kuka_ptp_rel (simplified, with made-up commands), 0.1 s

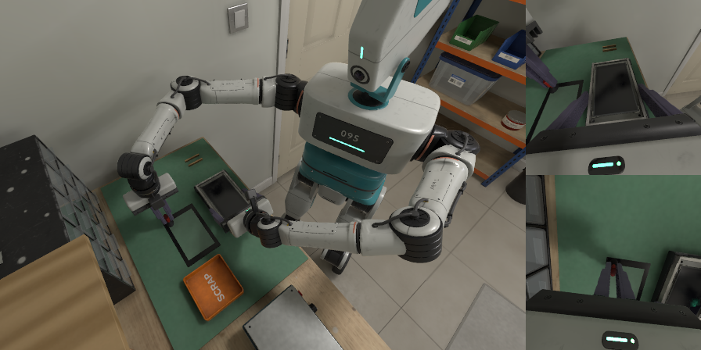R joints 96 57 -95 79 -88 89 -48, 522 -397 919, 1 -1 -100, -94 35 -2, 12. L joints 98 -4 -117 75 -10 33 -82, 374 -256 928, -29 -77 -56, -94 35 0, 116. Torso joints 334. Base. Camera 680 64 1648, -51 -32 -80, -53 85 0

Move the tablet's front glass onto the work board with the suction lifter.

R: PTP_REL {A1 0.06, A2 2.65, A3 -0.18, A4 5.81, A5 -3.71, A6 -2.63, A7 3.50}
R: GRIP(0.3)
L: PTP_REL {A1 -0.08, A2 0.00, A3 0.01, A4 -0.15, A5 0.01, A6 0.13, A7 -0.05}
L: GRIP(106.0)
